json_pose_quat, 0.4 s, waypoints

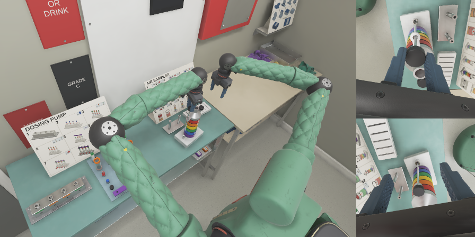R 646 -408 327, 0 0 -100, -100 -2 0, 70. L 645 -197 320, 0 1 -100, 96 -28 0, 28. Base. Camera 130 460 1152, 44 -49 -75, -64 -76 12
{"right": {"position": [0.646, -0.408, 0.327], "rotation": [0.001, -0.714, 0.700, -0.001], "gripper": 0.070}, "left": {"position": [0.645, -0.197, 0.320], "rotation": [0.002, -0.801, -0.599, -0.002], "gripper": 0.028}, "base": [0.000, 0.000, 0.000]}

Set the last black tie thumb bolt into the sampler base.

{"right": {"rotation": [0.000, -0.713, 0.701, -0.001]}, "left": {"position": [0.644, -0.196, 0.259], "rotation": [0.001, -0.777, -0.629, -0.004], "gripper": 0.019}}
